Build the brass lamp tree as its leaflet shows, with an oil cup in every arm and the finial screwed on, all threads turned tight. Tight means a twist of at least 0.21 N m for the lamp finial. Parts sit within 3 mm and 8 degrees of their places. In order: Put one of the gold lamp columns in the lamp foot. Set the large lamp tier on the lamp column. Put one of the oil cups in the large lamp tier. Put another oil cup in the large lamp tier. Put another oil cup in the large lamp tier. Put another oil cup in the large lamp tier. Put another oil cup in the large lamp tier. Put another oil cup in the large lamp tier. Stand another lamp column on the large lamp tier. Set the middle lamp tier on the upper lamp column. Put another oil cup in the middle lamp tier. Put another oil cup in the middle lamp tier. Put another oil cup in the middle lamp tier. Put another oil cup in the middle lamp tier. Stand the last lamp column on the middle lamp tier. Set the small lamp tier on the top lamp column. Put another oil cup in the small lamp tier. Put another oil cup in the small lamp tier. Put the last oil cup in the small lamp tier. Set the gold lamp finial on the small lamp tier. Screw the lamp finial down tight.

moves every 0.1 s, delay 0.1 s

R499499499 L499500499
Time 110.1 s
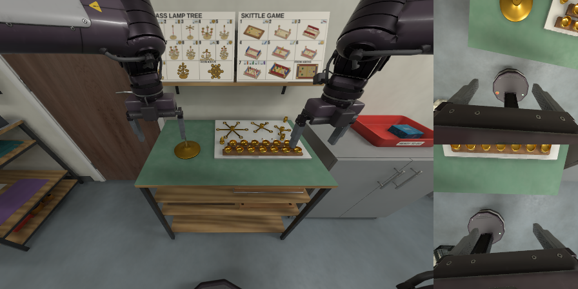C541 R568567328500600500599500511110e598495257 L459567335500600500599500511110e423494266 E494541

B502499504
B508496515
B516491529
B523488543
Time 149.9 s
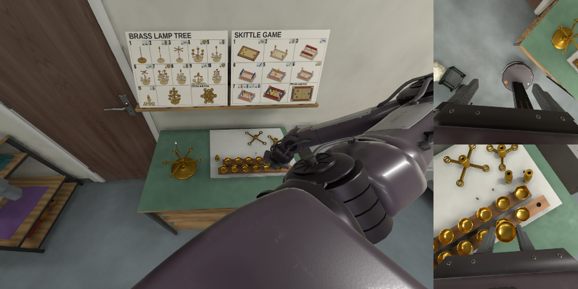C550 R570661352515591538593500462040e604537307 L398564264500600500578500563110e406493189 E461550

R447492490500489500500
R447493491500489500500
R447494491500488500500
R447494491500488500500
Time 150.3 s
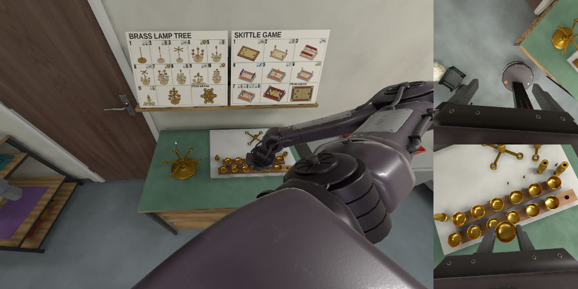C550 R546658348509591540598500479040e601547314 L398564264500600500578500563110e406493189 E461550

R447494490500488500500
R447493490500488500500
R447493491501488500500e465532524
R446494491501488500500e459530524
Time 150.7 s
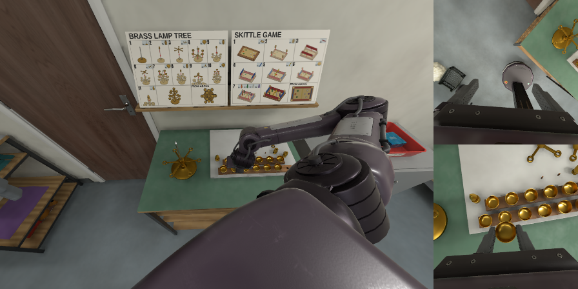C550 R522656345501592540600500497040e591561323 L398564264500600500578500563110e406493188 E461550

R447495491500488500500e457527521
R447495491500488500500
R447494491500487500500
R447494491500487500500
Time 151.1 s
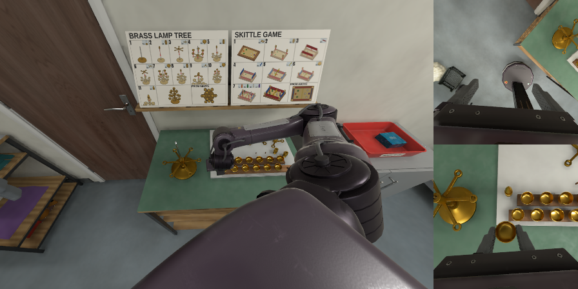C550 R499653341493591540599500516040e573573332 L398564264500600500578500563110e406493188 E461550

R447495491500488500500e451505513
R447495492500489500500e449493514
R447495494500488500500e452493509
R447495494500488500500e457499504
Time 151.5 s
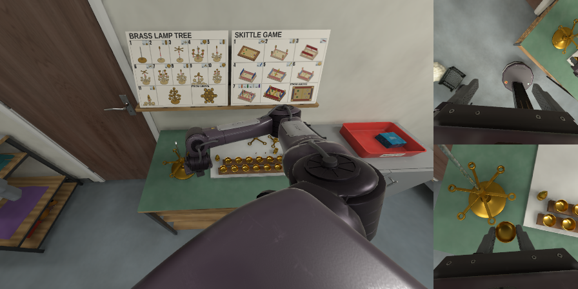C550 R475651338486591538594500534040e552576338 L399564264500600500578500563110e406493188 E461550

R447495496500489501500e459502499
R448496500500489501500e462501497
R449496506500489501500e465499496
R453498516500490501500e471495497
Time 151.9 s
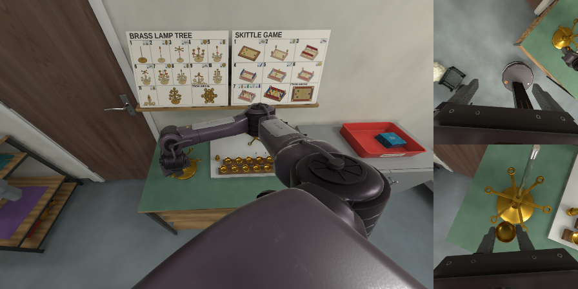C550 R451650337480592535586499551040e534575338 L399564264500600500578500563110e406493188 E461550

R460500529500490501500e479496497
R469505537500490501500e486501496
R478512540500491501500
R487518533501493501500
